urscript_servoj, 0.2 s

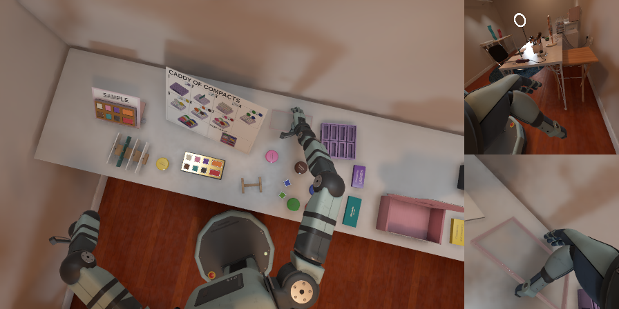R joints 92 44 16 61 -2 5 -15, 580 -499 22, 12 12 -99, 86 -51 4, 81, tips 13 -18 99, 18 97 100, 3 98 101, -10 98 98. L joints 98 28 7 70 72 -33 126, 345 547 101, -4 57 -82, 100 -1 -6, 81, tips 12 14 102, 18 -89 104, 4 -93 104, -11 -93 101. Torso joints 825. Base. Camera 392 -143 1239, 12 -4 -99, -36 -93 -1
servoj([1.6102, 0.7685, 0.2741, 1.0589, -0.0326, 0.0887, -0.2622]) # right
rq_move(0) # right
set_thumb([0.013, -0.018, 0.099]) # right
set_index([0.018, 0.097, 0.100]) # right
set_middle([0.003, 0.098, 0.101]) # right
set_ring([-0.010, 0.098, 0.098]) # right
servoj([1.7143, 0.4832, 0.1187, 1.2145, 1.2554, -0.5774, 2.2025]) # left
rq_move(0) # left
set_thumb([0.012, 0.014, 0.102]) # left
set_index([0.018, -0.089, 0.104]) # left
set_middle([0.004, -0.093, 0.104]) # left
set_ring([-0.011, -0.093, 0.101]) # left
set_torso([0.825])
set_base([0.000, 0.000, 0.0000])

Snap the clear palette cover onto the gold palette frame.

servoj([1.5706, 0.7593, 0.2844, 1.0236, -0.0460, 0.0861, -0.2520]) # right
set_index([0.018, 0.097, 0.099]) # right
servoj([1.7152, 0.4841, 0.1190, 1.2162, 1.2553, -0.5761, 2.2036]) # left
set_thumb([0.013, 0.014, 0.101]) # left
set_index([0.018, -0.092, 0.102]) # left
set_middle([0.004, -0.092, 0.104]) # left
set_ring([-0.011, -0.092, 0.101]) # left
set_base([0.000, 0.000, 0.0003])
